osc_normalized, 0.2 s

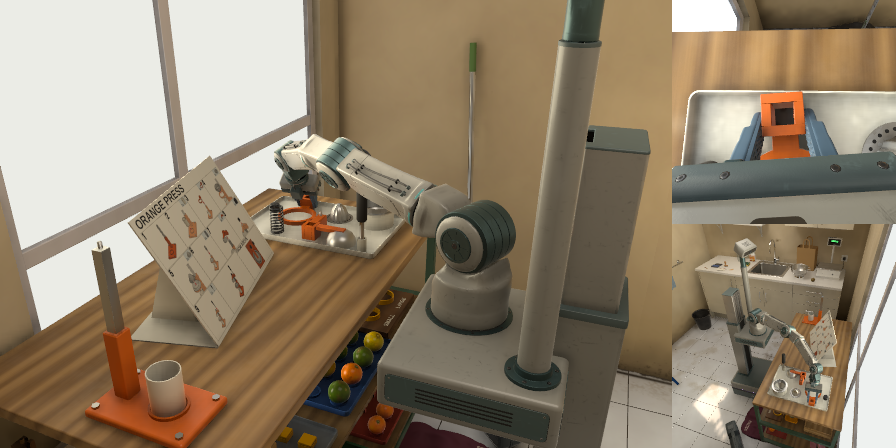R 665 -528 23, 5 -55 -83, -100 -8 -1, 40. Base. Camera -108 1010 702, 37 -84 -40, -92 -40 -1

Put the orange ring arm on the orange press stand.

[0.000, 0.000, 0.062, 0.000, 0.000, 0.000, 0.50, 0.000, 0.000, 0.000]
